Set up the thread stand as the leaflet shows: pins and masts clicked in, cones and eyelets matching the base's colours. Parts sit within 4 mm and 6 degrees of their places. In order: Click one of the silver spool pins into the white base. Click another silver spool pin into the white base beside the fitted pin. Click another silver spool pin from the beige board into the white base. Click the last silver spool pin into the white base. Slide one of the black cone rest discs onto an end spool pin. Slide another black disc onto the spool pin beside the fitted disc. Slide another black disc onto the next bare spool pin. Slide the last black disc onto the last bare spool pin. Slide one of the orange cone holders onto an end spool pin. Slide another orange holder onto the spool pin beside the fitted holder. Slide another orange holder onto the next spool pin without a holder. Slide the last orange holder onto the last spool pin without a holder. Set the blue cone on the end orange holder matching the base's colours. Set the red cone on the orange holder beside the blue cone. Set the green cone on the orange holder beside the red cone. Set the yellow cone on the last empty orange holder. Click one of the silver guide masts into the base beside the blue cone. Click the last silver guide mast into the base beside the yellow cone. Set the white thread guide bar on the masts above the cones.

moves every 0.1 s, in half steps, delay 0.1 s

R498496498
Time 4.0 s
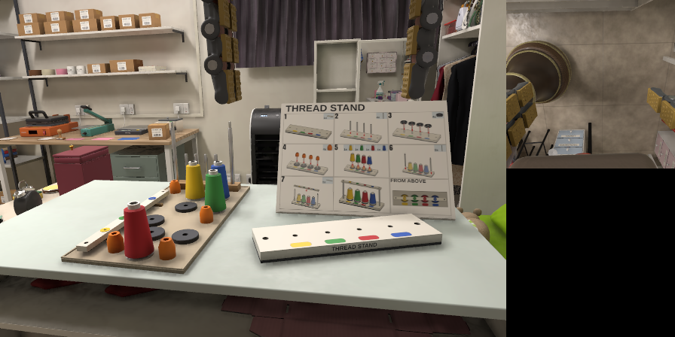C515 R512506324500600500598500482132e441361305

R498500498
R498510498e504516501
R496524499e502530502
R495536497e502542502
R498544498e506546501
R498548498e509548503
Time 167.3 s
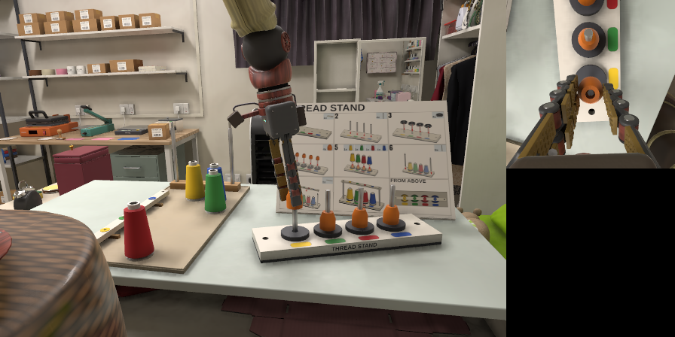C515 R518558419517599502513500401031e462410365

R498538498
R497526496
R497520496
R498510498
hold
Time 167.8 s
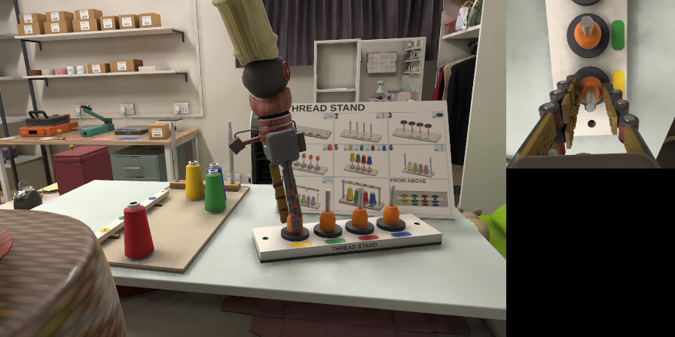C515 R518569419517598503513500401031e466416369

hold
R498498498500500500515
hold
hold
hold
R498496498
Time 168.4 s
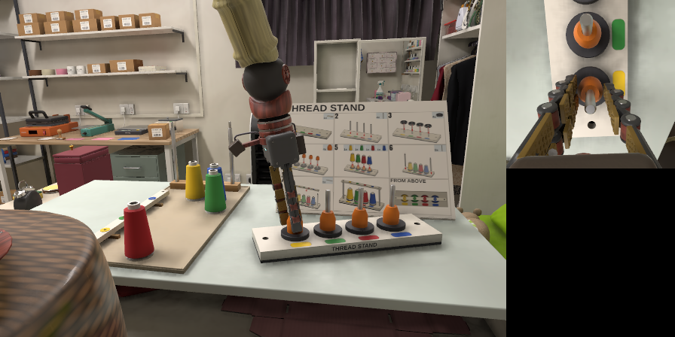C515 R518570418517598502513500401037e466417370

hold
hold
hold
R498486498
R498466498
R498438500
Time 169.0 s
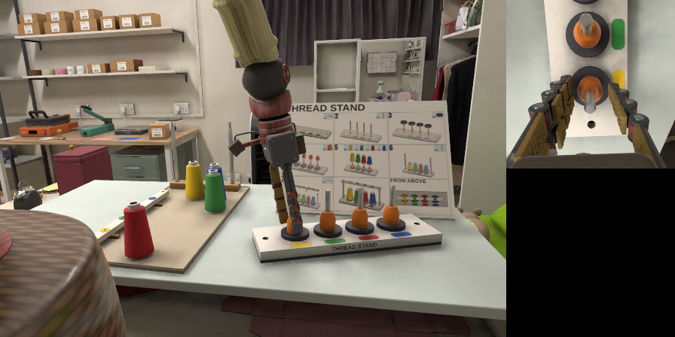C515 R518569418517598502513500401046e466416369

R496414501
R490402512500502500512
R480400528
R465416548499510504500
R451440571501524506500
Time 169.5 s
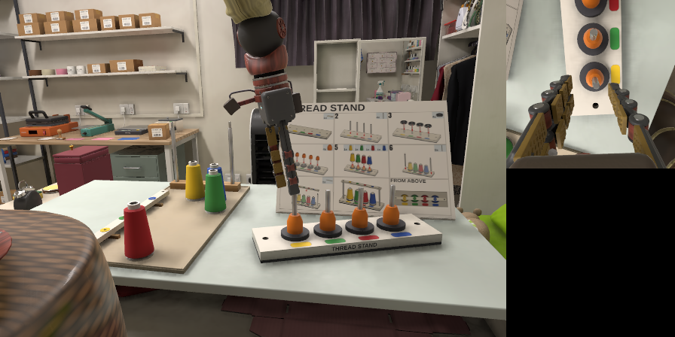C515 R516548421518598503513501401046e458405362

R441466585501532508500
R437484589501534508500
R435492589501534508500
R435494587503534508500
R437492587504534510500
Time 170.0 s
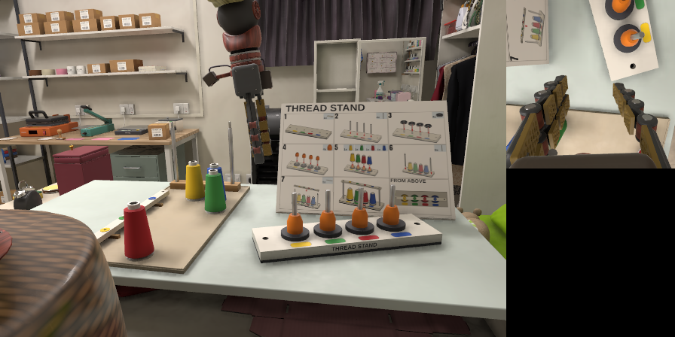C515 R501540443512599499485501401058e452406371

R437492587504534510500
R437494587503534508500
R435494589503534508500
R437496587503532508500
R441496585505530507500
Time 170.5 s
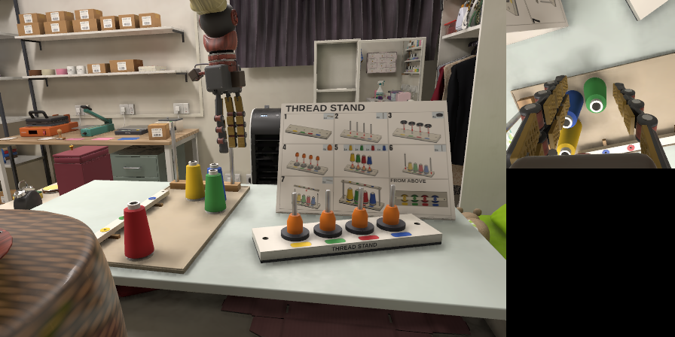C515 R484538467505600498455500411058e448413385

R450508569505522505500
R465524546503514504500
R479534524
R493526509502502502500
R500512500
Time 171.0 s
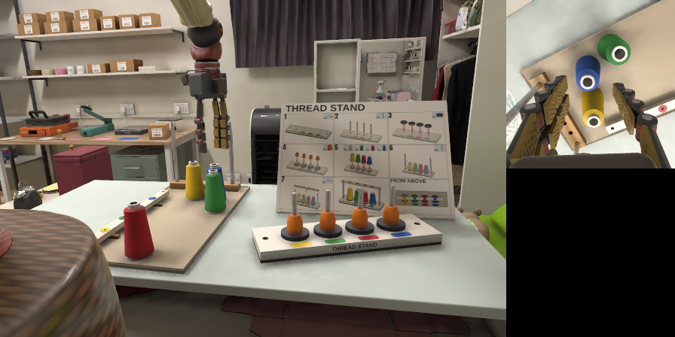C515 R473543484501600499440499420058e445422396

hold
R502498498
hold
hold
hold
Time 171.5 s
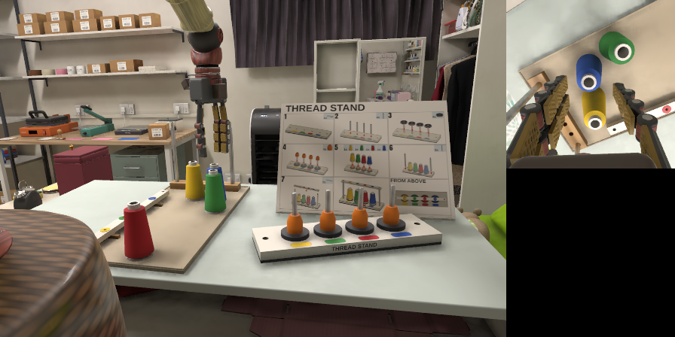C515 R472545484500600500439500420058e446423397

hold
R503496493
hold
hold
hold
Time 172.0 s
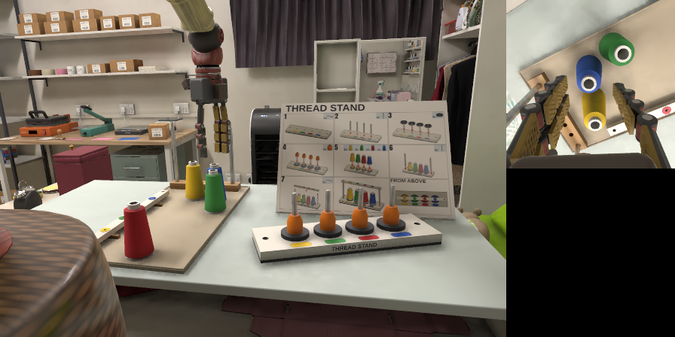C515 R473545484500600500440500420058e446423396

R500510500
R502524502
R502534502
R502536500
R499538496
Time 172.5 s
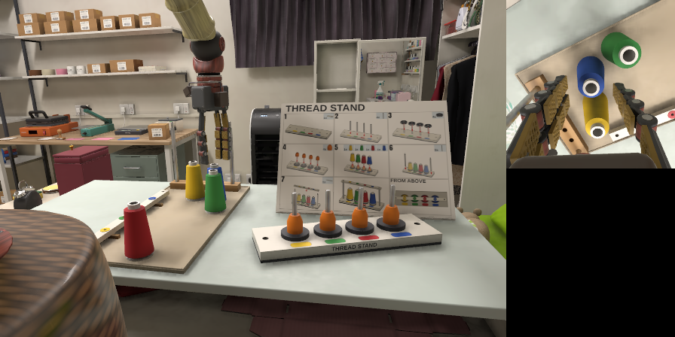C515 R473551485500600500440500420058e446426398

R499538496
R500530498
R500522498
R500510498
hold
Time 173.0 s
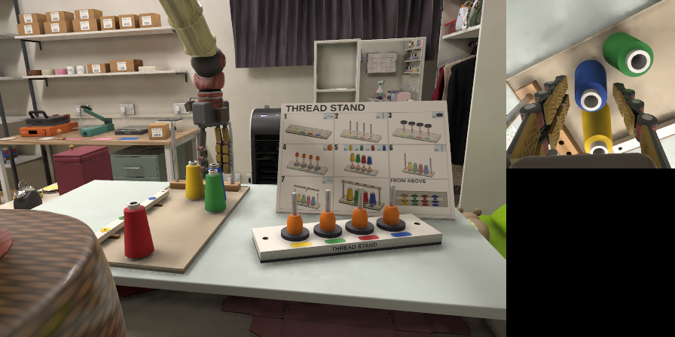C515 R473560485500600500440500420058e447431401

hold
R500496498500500500479
hold
hold
hold
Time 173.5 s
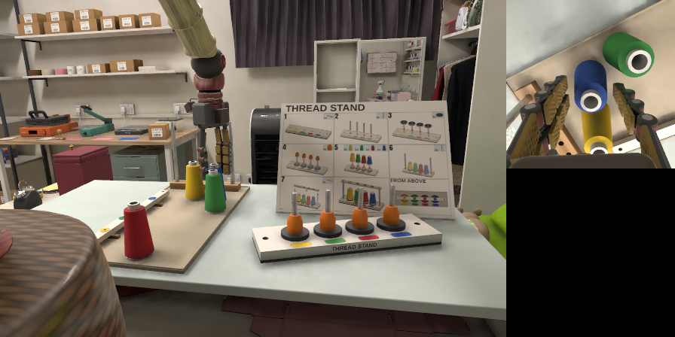C515 R473561485500600500440500420058e447431402

hold
hold
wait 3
R500498498500500500495
hold
hold
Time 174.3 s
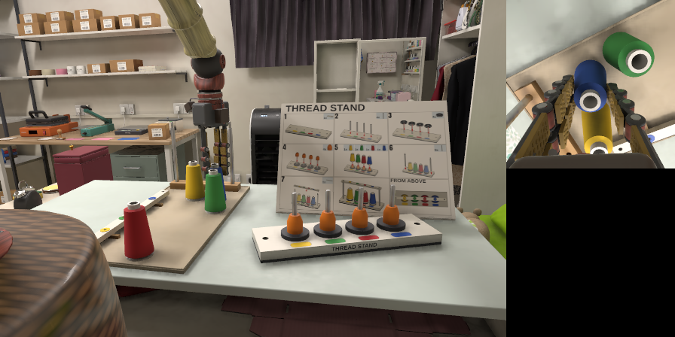C515 R473560485500600499440500420041e447431402

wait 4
R502478498
R502454498
R500422498
R499404496
R503392495
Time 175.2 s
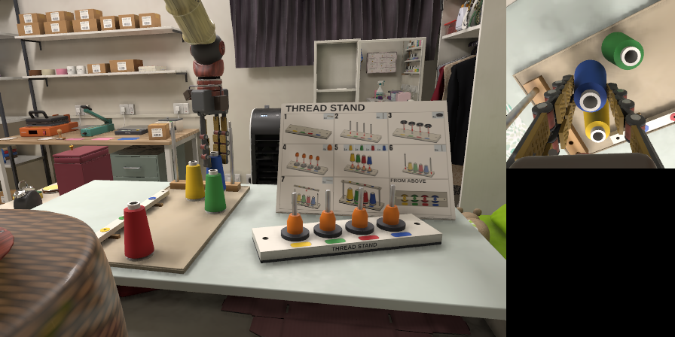C515 R473550485500600500440500420041e447427399

R509392492500500500500
R524398484
R542408473500496500500
R565430461500488502500
R581454450498482500500
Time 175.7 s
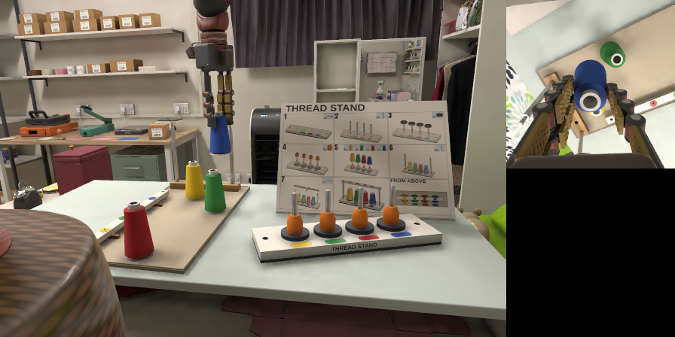C515 R480524481500600501441501419041e446414389

R588478443498478500500
R592492443500478500500
R592498443500478500500
R590500443500476498500
R590500443500476498500
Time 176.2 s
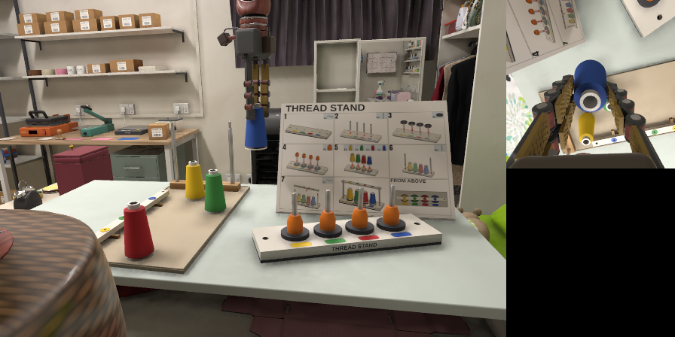C515 R504520466499600500459500409041e456410381

R590500441500476498500
R588500441500476498500
R588500443500476498500
R588498443500476498500
R588498443500476498500
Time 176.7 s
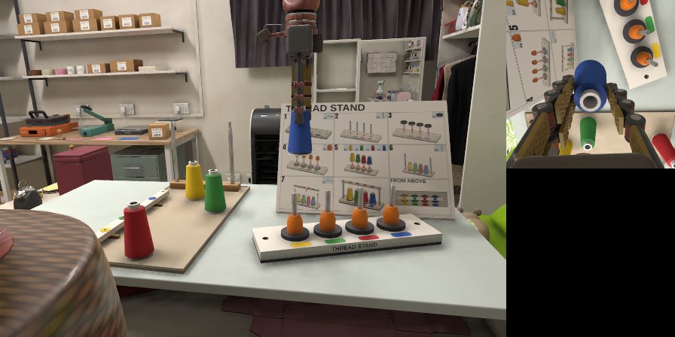C515 R529521451500600500481500402041e467411375

R588498443500478498500
R588500443500478500500
R590498443500478500500
R588498443500480498500
R584502446500482498500
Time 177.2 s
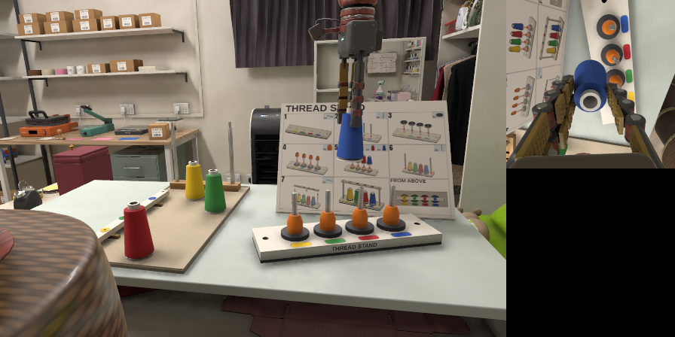C515 R554522436499600500502500400041e479415370

R579506449500482498500
R559518462500488498500
R534532474500494498500
R512532488
R501518496
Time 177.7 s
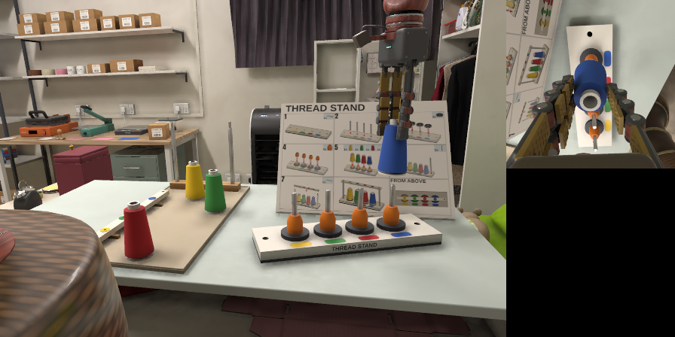C515 R570528425499600500513500401041e490422367

R498506498
hold
hold
hold
hold
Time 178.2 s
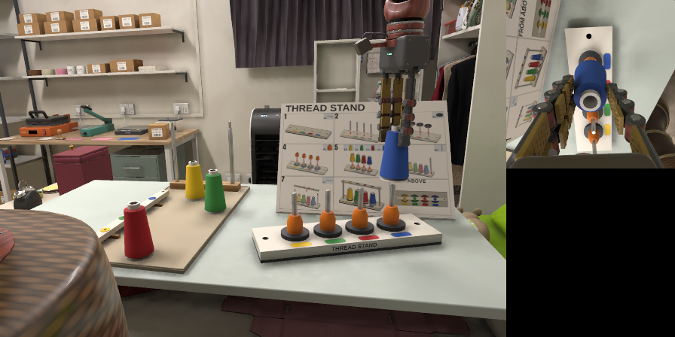C515 R571530425500600500513500401041e491423367

hold
R494494499
R492494499
hold
hold
hold
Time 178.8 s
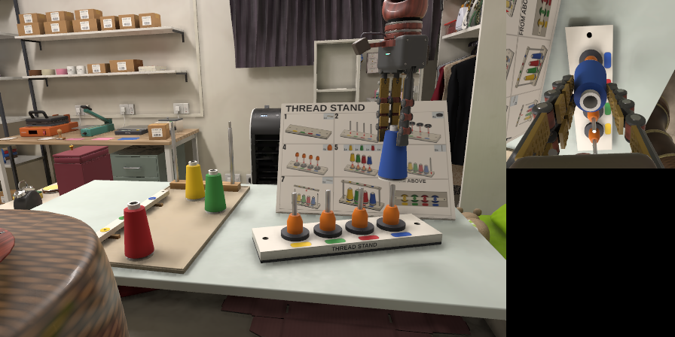C515 R570530426500600500513500401041e490423367

R501512496
R503532495
R501552496
R500558498
R496554499
